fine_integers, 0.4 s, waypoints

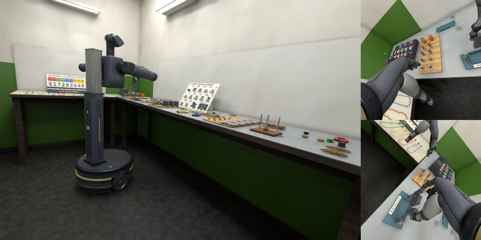R 510 168 1007, 1 2 -100, 20 98 2, 54, tips 15 -1 124, 16 93 126, 6 45 63, -10 43 56, -22 41 51. L 455 395 1026, 0 0 -100, -99 -14 0, 96, tips 15 12 123, 21 -106 124, 4 -106 125, -13 -107 122, -28 -104 102. Base. Camera -948 -1437 1025, 83 52 -19, 54 -84 8
51039,16823,100659,3111,31137,266,5439,1507,-70,12440,1585,9277,12609,650,4460,6260,-994,4284,5569,-2170,4141,5119,45542,39516,102611,23722,-20557,-5,9600,1511,1201,12308,2106,-10566,12423,400,-10620,12530,-1251,-10690,12154,-2812,-10438,10221,0,0,0

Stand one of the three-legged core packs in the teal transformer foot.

51003,16780,99789,3129,31114,266,3931,1586,1607,12523,1561,7646,12657,652,4462,6252,-1011,4269,5563,-2115,4098,5162,45499,39504,102645,23716,-20544,27,9600,1511,1201,12308,2106,-10566,12423,400,-10620,12530,-1251,-10690,12154,-2812,-10438,10221,-2,0,1
